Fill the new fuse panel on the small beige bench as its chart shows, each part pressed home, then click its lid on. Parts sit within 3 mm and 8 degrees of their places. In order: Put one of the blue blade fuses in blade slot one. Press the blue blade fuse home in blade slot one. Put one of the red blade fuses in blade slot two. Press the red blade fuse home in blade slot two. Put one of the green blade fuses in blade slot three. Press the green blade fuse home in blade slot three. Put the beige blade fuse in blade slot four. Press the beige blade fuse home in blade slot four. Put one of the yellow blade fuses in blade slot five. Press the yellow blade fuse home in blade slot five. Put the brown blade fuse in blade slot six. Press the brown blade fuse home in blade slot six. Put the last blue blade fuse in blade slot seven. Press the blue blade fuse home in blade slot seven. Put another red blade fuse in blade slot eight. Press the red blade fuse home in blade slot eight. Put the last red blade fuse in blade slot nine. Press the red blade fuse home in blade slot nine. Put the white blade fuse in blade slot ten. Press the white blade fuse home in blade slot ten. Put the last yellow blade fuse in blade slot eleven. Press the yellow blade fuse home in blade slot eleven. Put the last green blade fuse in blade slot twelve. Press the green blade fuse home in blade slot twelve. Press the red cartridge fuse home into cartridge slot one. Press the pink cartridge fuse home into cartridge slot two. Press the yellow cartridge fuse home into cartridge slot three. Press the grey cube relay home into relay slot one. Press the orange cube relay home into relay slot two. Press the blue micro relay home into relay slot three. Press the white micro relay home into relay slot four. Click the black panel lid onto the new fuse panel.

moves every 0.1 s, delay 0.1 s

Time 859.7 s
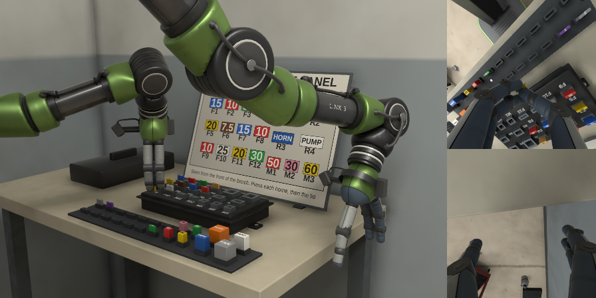C513 R560594457500600500565500576126t500425646i512574647m488574647e502510427 L467573497499599485489515598000t500504643i512493646m488500644e387532470

L536502527494494505500
L526506520495494505500
L514508512497496503500
L506507505
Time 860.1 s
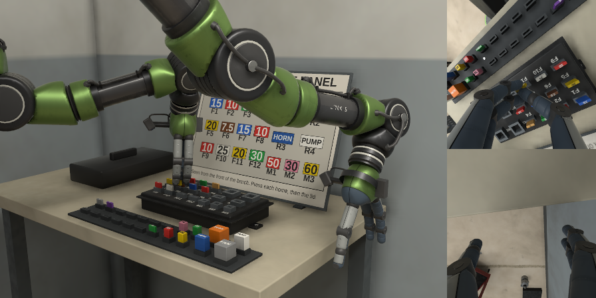C513 R561594457500600500565500576126t500425646i512574647m488574647e502510427 L477575504494597478482520596000t500504643i512493646m488500644e401527475

hold
hold
hold
hold
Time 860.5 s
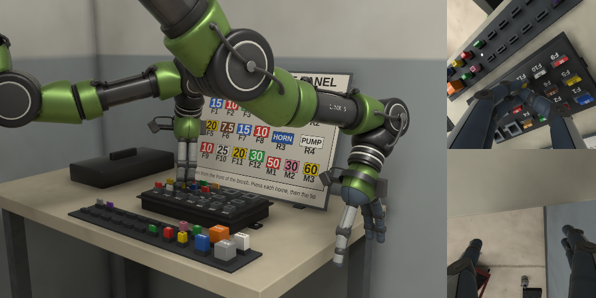C513 R560594457500600500565500576126t500425646i512574647m488574647e502510427 L478576505494597478481520596000t500504643i512493646m488500644e402527476

hold
L498501500
L497502500499500499500t500479488i500524486
L497503500
